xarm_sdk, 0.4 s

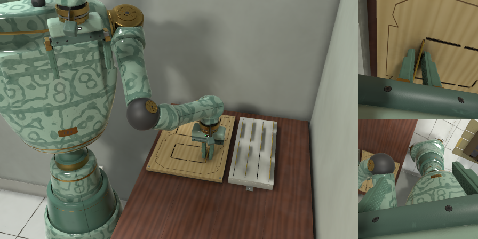R 344 56 514, 0 0 -100, 0 -100 0, 110. L 225 456 14, 0 0 -100, -58 -82 0, 14. Base. Camera 1180 -36 961, -75 30 -59, 37 93 0
right.set_servo_cartesian([344.1, 55.6, 513.8, -179.9, -0.1, 0.0])
right.set_gripper_position(850)
left.set_servo_cartesian([225.1, 455.9, 14.0, -179.9, -0.1, -35.1])
left.set_gripper_position(107)
base.move(0.0, 0.0, 0.0)

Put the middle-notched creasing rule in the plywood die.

right.set_servo_cartesian([343.9, 55.4, 513.7, -179.8, -0.2, 0.0])
left.set_servo_cartesian([224.6, 456.9, 23.2, -179.9, -0.1, -35.1])
left.set_gripper_position(153)
base.move(-0.1, 0.0, 0.0)
